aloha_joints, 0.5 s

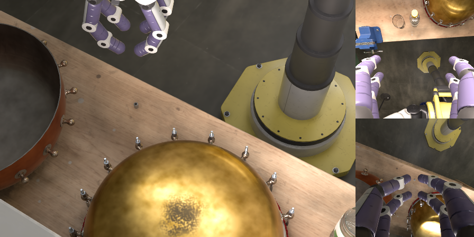R joints 130 32 -111 100 123 -88 -56, 633 -206 210, -1 0 -100, -45 89 0, 19, tips 29 -23 234, 29 22 234, -29 22 234, -29 -22 234. L joints 153 47 -115 104 -45 104 -36, 491 354 400, 0 0 -100, 0 -100 0, 202, tips 29 117 235, 29 -117 235, -29 -117 235, -29 117 235. Torso joints 534. Camera 1131 300 1101, -38 -31 -87, -58 81 -3
[2.674, 0.812, -1.999, 1.817, -0.777, 1.813, -0.631, 1.00, 0.029, 0.117, 0.235, 0.029, -0.117, 0.235, -0.029, -0.117, 0.235, -0.029, 0.117, 0.235, 2.263, 0.565, -1.929, 1.738, 2.143, -1.536, -0.983, 0.09, 0.029, -0.023, 0.234, 0.029, 0.022, 0.234, -0.029, 0.022, 0.234, -0.029, -0.022, 0.234, 0.534]

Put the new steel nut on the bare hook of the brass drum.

[2.673, 0.812, -1.999, 1.817, -0.777, 1.812, -0.631, 1.00, 0.029, 0.117, 0.235, 0.029, -0.117, 0.235, -0.029, -0.117, 0.235, -0.029, 0.117, 0.235, 2.225, 0.566, -1.945, 1.757, 2.103, -1.489, -1.048, 0.10, 0.029, -0.023, 0.235, 0.029, 0.023, 0.234, -0.029, 0.023, 0.234, -0.029, -0.023, 0.234, 0.534]
